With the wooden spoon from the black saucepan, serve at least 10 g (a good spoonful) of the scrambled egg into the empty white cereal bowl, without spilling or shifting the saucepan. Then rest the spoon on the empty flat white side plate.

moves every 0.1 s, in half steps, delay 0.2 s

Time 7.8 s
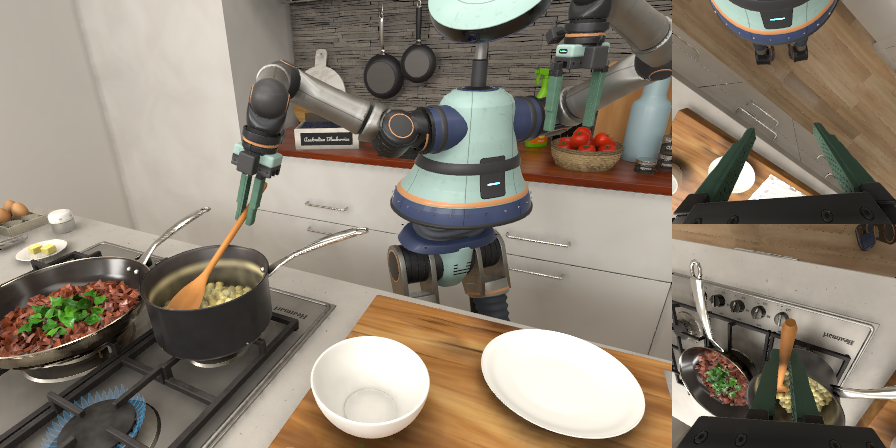C524 R453581433469595501589529465012e468524504 L609548449500600500596500529080e666521478

R517452524508502474500
R513454519510502469500
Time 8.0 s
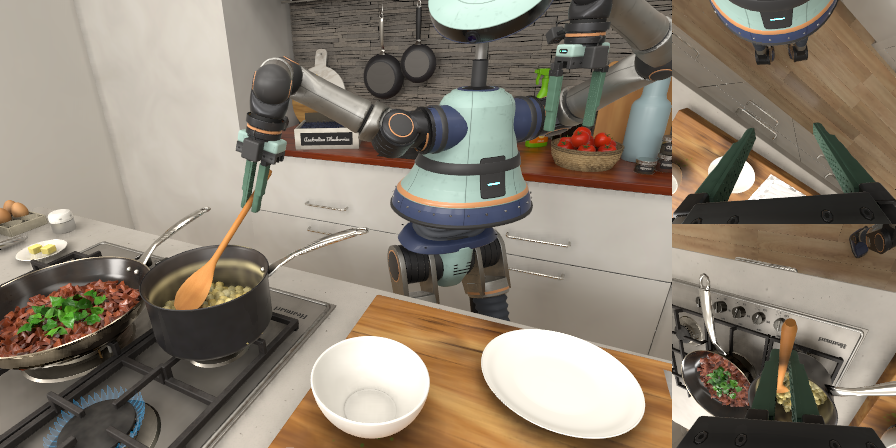C524 R456576437475597503591524466012e469523506 L609548449500600500596500529080e666521478

R511462513512500468500
R506472506511500471500
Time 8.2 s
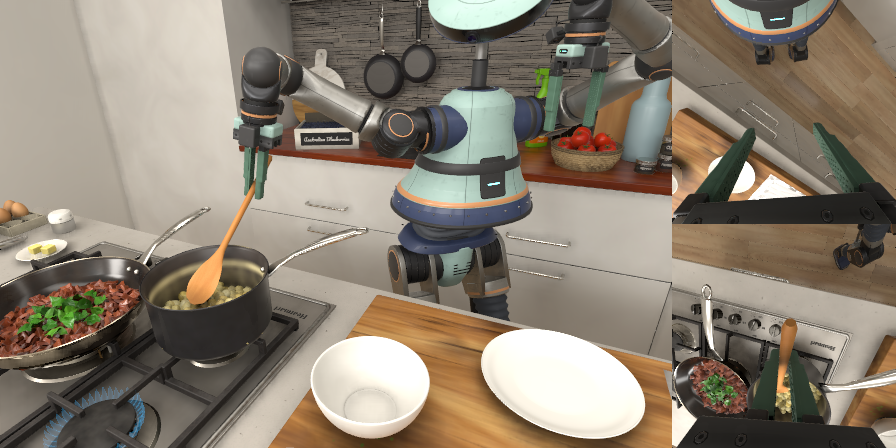C524 R457571439487599506593514466012e469523505 L609548449500600500596500529080e666521478

R500488494511500477500
R494504483512500485500
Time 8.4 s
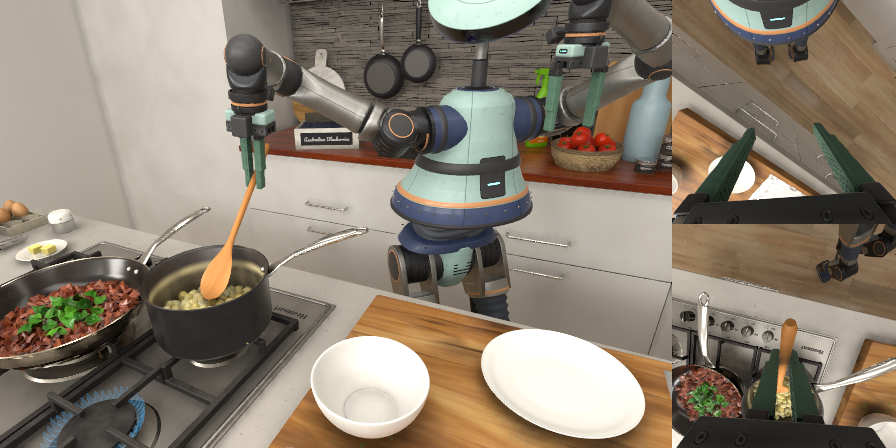C524 R458567439501599511594503466012e468524502 L609548449500600500596500529080e666521478

R490518474510500492500
R489526470
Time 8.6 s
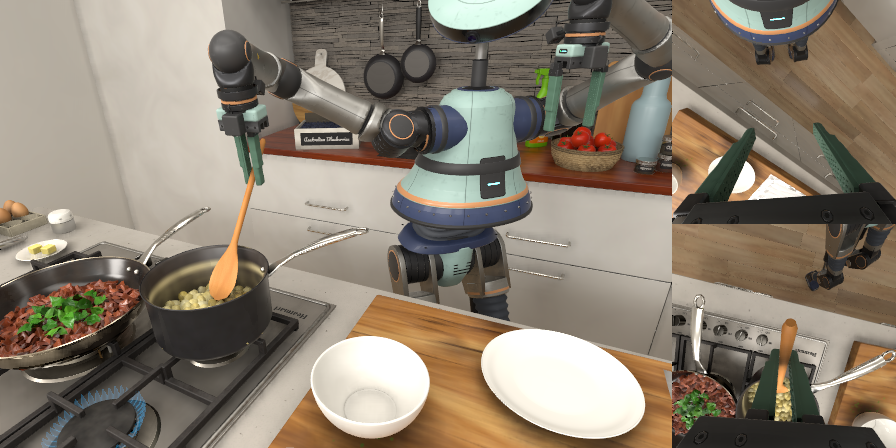C524 R457568438505599515594500466012e468525497 L609548449500600500596500529080e666521478

R490532472494500502500
R490538474487500505500
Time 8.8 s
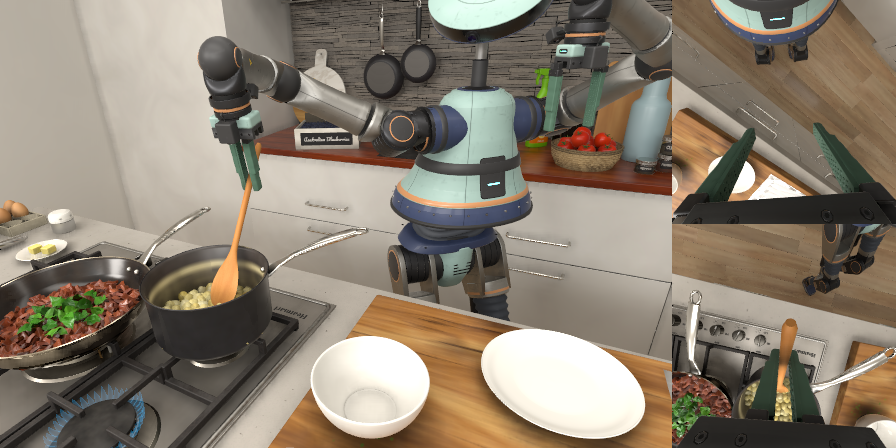C524 R456571434506599516594500466012e468526493 L609548449500600500596500529080e666521478

R489544474479500508500
R489548474474502510500
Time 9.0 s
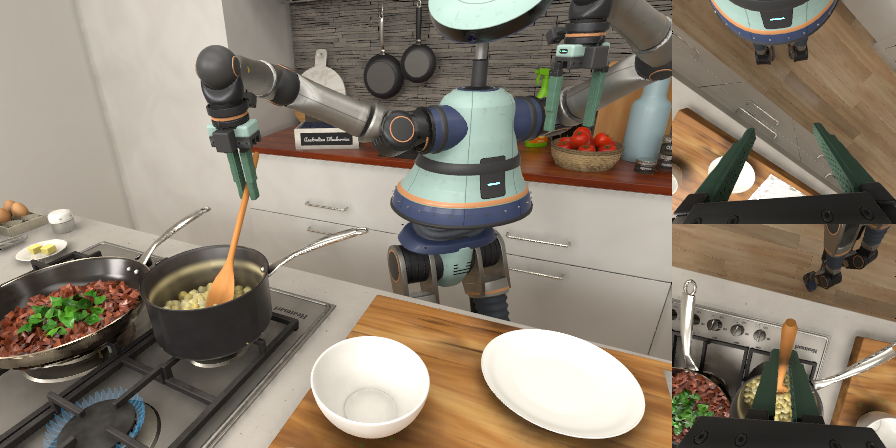C524 R455574432504599511594500466012e467528494 L609548449500600500596500529080e666521478

R490548474472500510500
R490544472472500510500
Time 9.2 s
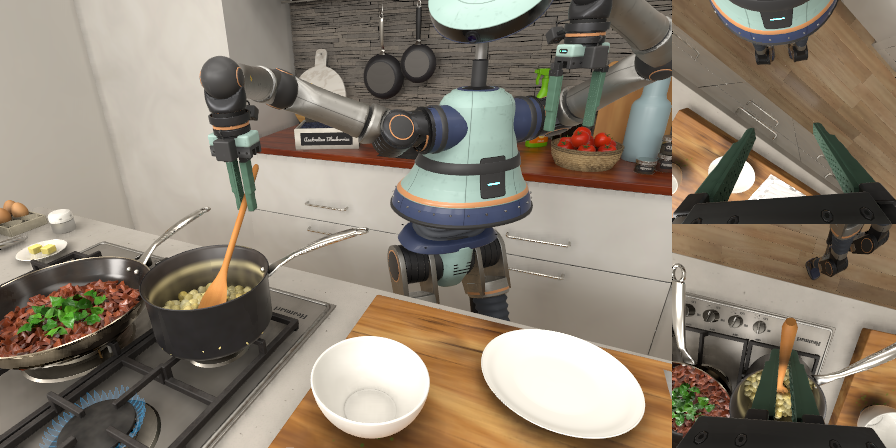C524 R454580429501600502594500466012e465530498 L609548449500600500596500529080e666521478

R492536477476500509500
R495524487479500508500
